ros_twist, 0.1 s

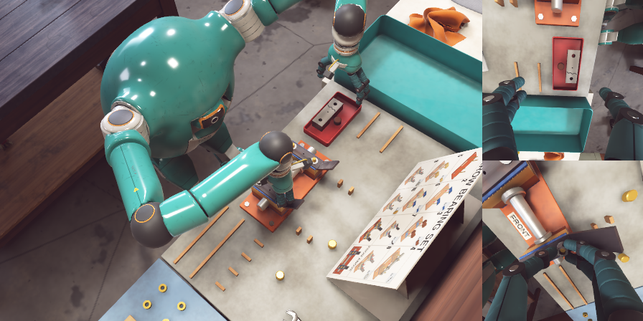R 464 -90 105, -1 1 -100, 88 -48 -1, 10, tips 0 -17 145, 12 10 146, -12 10 146. L 421 236 175, -1 0 -100, -100 4 1, 115, tips 0 66 145, 12 -65 147, -12 -65 147. Base. Camera 816 -483 1209, -39 32 -86, 76 64 -11

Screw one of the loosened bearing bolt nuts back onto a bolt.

right_twist: {linear: {x: 0.000, y: 0.000, z: 0.000}, angular: {x: 0.00, y: 0.00, z: 0.00}}
right_gripper: {position: 0.000}
right_thumb: {thumb_x: 0.000, thumb_y: 0.000, thumb_z: 0.000}
right_index: {index_x: 0.000, index_y: 0.000, index_z: 0.000}
right_middle: {middle_x: 0.000, middle_y: 0.000, middle_z: 0.000}
left_twist: {linear: {x: 0.000, y: 0.000, z: 0.000}, angular: {x: 0.00, y: 0.00, z: 0.00}}
left_gripper: {position: 0.115}
left_thumb: {thumb_x: 0.000, thumb_y: 0.000, thumb_z: 0.000}
left_index: {index_x: 0.000, index_y: 0.000, index_z: 0.000}
left_middle: {middle_x: 0.000, middle_y: 0.000, middle_z: 0.000}
cmd_vel: {linear: {x: 0.000, y: 0.000}, angular: {z: 0.00}}
